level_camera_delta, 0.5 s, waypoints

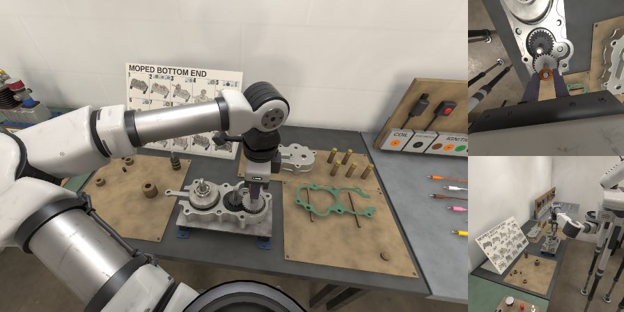R 50 416 304, 0 100 0, 13 0 99, 27. Base. Camera 1388, 0 71 70, 100 0 0

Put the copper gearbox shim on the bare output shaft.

R500512500500500500473
